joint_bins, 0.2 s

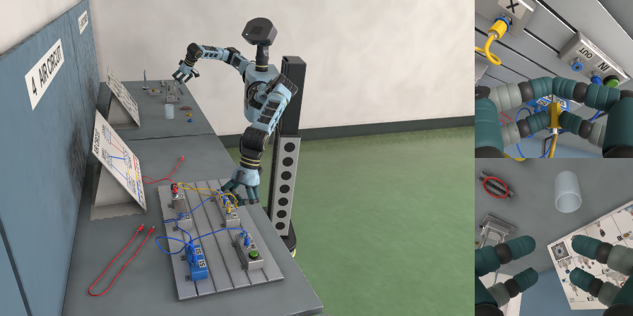R joints 112 70 -94 120 75 -95 -12, 488 -327 1043, 43 -25 -87, 52 86 0, 29, tips 19 -23 109, 19 23 109, -19 23 109, -19 -23 109. L joints 24 121 -73 61 -34 54 75, 189 811 955, 21 24 -95, -78 62 -2, 0, tips 19 4 109, 19 -6 110, -19 -11 108, -19 12 108. Torso joints 642. Base. Camera 255 1720 1586, -5 -89 -45, -100 4 4

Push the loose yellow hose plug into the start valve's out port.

128 128 128 128 128 128 128 66 128 128 128 128 128 128 128 128 128 128 128 128 166 120 99 117 140 114 82 1 128 128 128 128 128 128 128 128 128 128 128 128 128 128 128 128
